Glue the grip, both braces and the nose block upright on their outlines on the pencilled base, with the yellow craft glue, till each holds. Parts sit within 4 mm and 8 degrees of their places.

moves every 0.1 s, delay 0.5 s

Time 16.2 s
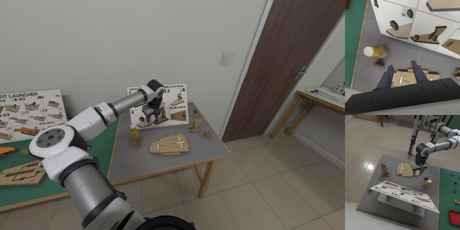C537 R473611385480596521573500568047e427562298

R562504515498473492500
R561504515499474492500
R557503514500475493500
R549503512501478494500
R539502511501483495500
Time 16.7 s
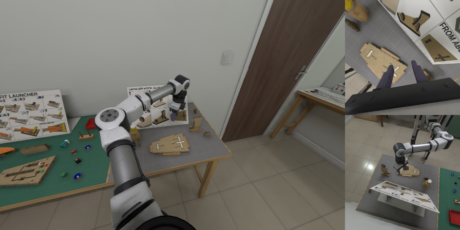C537 R506613392485599505530500595047e452562321

R527501508501488496500
R517501505501493497500
R508500502501497499500
R503500501
hold
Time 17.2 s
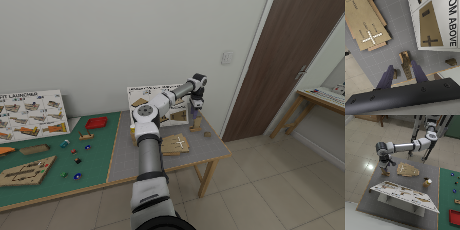C537 R535615400497600499486500599047e477566331

hold
hold
hold
hold
R499509501
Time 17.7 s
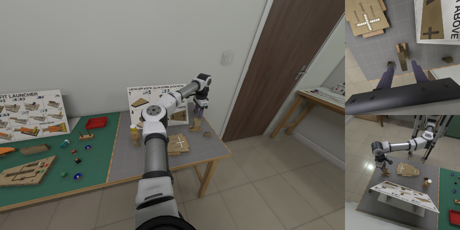C537 R542615401500600500477500597047e484567333

R499518502500499499500
R499525502
R500525501500500500500
R501521501
R501514500
R500507500
hold
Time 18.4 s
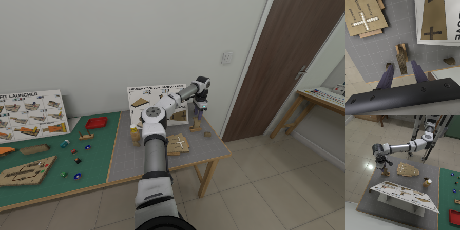C537 R542620402500600500476500597047e483569333

hold
R500500500500500500460
R500500500500500500460
R500499500500500500460
hold
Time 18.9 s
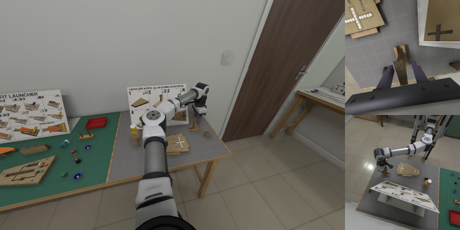C537 R542628402500600500476500597047e482573334

R500500500500500500462
hold
hold
hold
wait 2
R500491500
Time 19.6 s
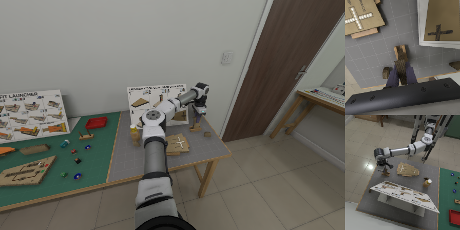C537 R542628402500600500476500597017e482573334

R499480500
R497468497
R493464492e492486497
R483474480
R473488469
R466501461
R464509458
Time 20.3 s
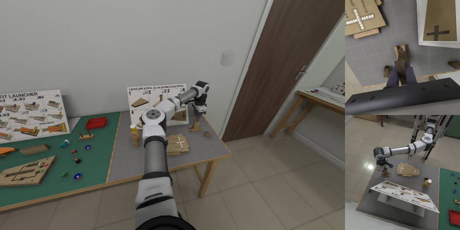C537 R542624402500600500476500597016e483571333

R465512459
R468512462499501500500
R474510468
R479508474
R485506482
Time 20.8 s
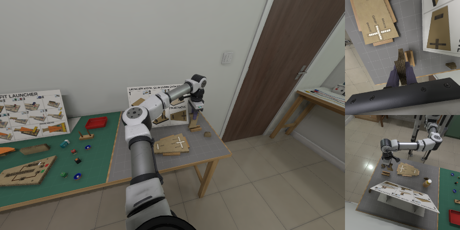C537 R531614390500600501476499597016e466567328

R490504489
R496502494
R499501498
hold
hold
